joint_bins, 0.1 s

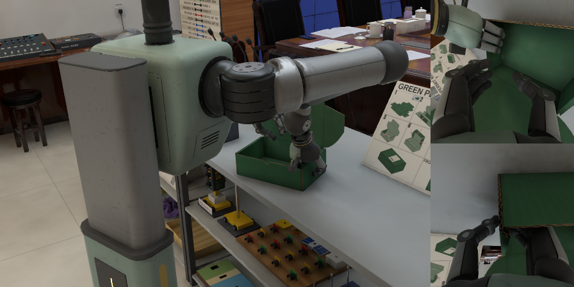R joints 94 29 -119 114 -56 -33 72, 533 -105 40, 44 6 -89, -13 99 1, 5, tips 0 -11 143, 23 13 146, 0 12 145, -23 10 144. L joints 91 45 -102 112 -39 2 70, 536 21 151, 18 -63 -75, -1 76 -64, 35, tips 0 28 145, 23 -26 146, 0 -26 147, -23 -26 146. Torso joints 730. Base. Camera -689 -826 738, 68 62 -38, 65 -75 -7

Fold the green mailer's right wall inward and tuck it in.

129 128 128 128 127 128 129 0 128 128 128 128 128 128 128 128 128 128 127 127 123 121 130 120 138 131 127 72 128 128 128 128 128 128 128 128 128 128 128 128 127 128 128 128
